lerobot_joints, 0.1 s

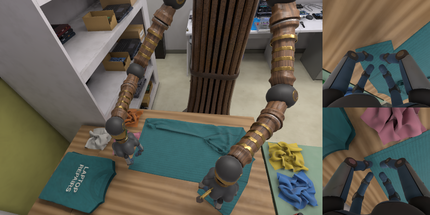R joints 43 42 -62 77 37 -99 -100, 741 -336 874, -1 0 -100, -45 89 0, 35, tips 0 -28 178, 28 0 177, 0 26 177, -26 0 177. L joints 17 47 -54 63 36 -94 126, 795 120 875, 0 0 -100, 11 -99 0, 30, tips 0 27 176, 25 0 176, 0 -23 176, -24 0 176. Torso joints 473. Base. Camera 1037 39 1699, -60 -30 -74, -32 94 -11
{"right_j1.pos": 43.5, "right_j2.pos": 42.3, "right_j3.pos": -61.9, "right_j4.pos": 77.4, "right_j5.pos": 36.7, "right_j6.pos": -98.6, "right_j7.pos": -99.6, "right_grip.pos": 18, "right_thumb_x.pos": 0.0, "right_thumb_y.pos": -28.2, "right_thumb_z.pos": 177.9, "right_index_x.pos": 27.8, "right_index_y.pos": 0.1, "right_index_z.pos": 177.2, "right_middle_x.pos": -0.3, "right_middle_y.pos": 26.0, "right_middle_z.pos": 177.4, "right_ring_x.pos": -26.1, "right_ring_y.pos": 0.4, "right_ring_z.pos": 177.5, "left_j1.pos": 16.6, "left_j2.pos": 46.8, "left_j3.pos": -53.8, "left_j4.pos": 63.3, "left_j5.pos": 36.4, "left_j6.pos": -94.2, "left_j7.pos": 126.0, "left_grip.pos": 16, "left_thumb_x.pos": 0.0, "left_thumb_y.pos": 26.7, "left_thumb_z.pos": 176.4, "left_index_x.pos": 24.9, "left_index_y.pos": -0.1, "left_index_z.pos": 175.7, "left_middle_x.pos": -0.2, "left_middle_y.pos": -23.2, "left_middle_z.pos": 176.1, "left_ring_x.pos": -24.5, "left_ring_y.pos": 0.2, "left_ring_z.pos": 175.9, "t1.pos": 472.8, "forward.pos": 0.0, "left.pos": 0.0, "turn_left.pos": 0.0}

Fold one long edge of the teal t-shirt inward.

{"right_j1.pos": 43.1, "right_j2.pos": 42.9, "right_j3.pos": -63.3, "right_j4.pos": 76.7, "right_j5.pos": 37.7, "right_j6.pos": -97.0, "right_j7.pos": -106.0, "right_grip.pos": 20, "right_thumb_x.pos": 0.0, "right_thumb_y.pos": -29.4, "right_thumb_z.pos": 178.5, "right_index_x.pos": 29.8, "right_index_y.pos": 0.1, "right_index_z.pos": 179.2, "right_middle_x.pos": -0.3, "right_middle_y.pos": 30.0, "right_middle_z.pos": 179.4, "right_ring_x.pos": -30.1, "right_ring_y.pos": 0.3, "right_ring_z.pos": 179.5, "left_j1.pos": 17.1, "left_j2.pos": 47.1, "left_j3.pos": -53.5, "left_j4.pos": 61.7, "left_j5.pos": 35.9, "left_j6.pos": -93.0, "left_j7.pos": 124.7, "left_grip.pos": 16, "left_thumb_x.pos": 0.0, "left_thumb_y.pos": 25.7, "left_thumb_z.pos": 176.4, "left_index_x.pos": 23.9, "left_index_y.pos": -0.1, "left_index_z.pos": 175.8, "left_middle_x.pos": -0.2, "left_middle_y.pos": -22.3, "left_middle_z.pos": 176.1, "left_ring_x.pos": -23.5, "left_ring_y.pos": 0.2, "left_ring_z.pos": 175.9, "t1.pos": 472.8, "forward.pos": -0.2, "left.pos": 0.0, "turn_left.pos": 0.0}
